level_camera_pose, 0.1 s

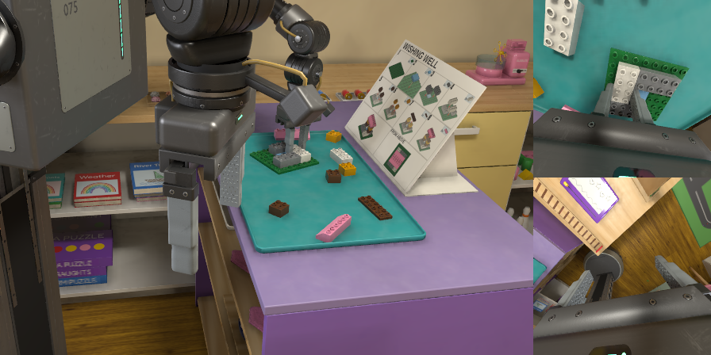R -36 288 477, 0 100 0, -26 0 -96, 110. L 108 624 1425, -1 100 4, -81 1 -58, 31. Base. Camera 1437, 2 45 89, 100 -5 0
R491572369500600500474500404110 L527656606499600504419501442031 B500500500

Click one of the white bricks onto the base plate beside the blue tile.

R492572370500600500474500404110 L527656606497600503418500443046
